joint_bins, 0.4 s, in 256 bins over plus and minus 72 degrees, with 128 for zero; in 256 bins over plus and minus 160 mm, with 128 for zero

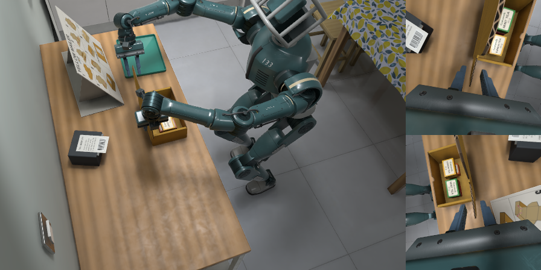R joints 104 26 -96 48 -54 86 -66, 614 -148 979, 1 48 -87, 100 -1 1, 32. L joints 102 16 -84 40 -76 98 -64, 619 140 983, 0 -25 -97, -100 2 0, 33. Torso joints 273. Base. Camera 770 920 2120, -24 -50 -83, -94 34 6

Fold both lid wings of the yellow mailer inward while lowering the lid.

128 128 128 128 128 128 128 4 128 128 128 128 128 128 128 4 128 128 128 128
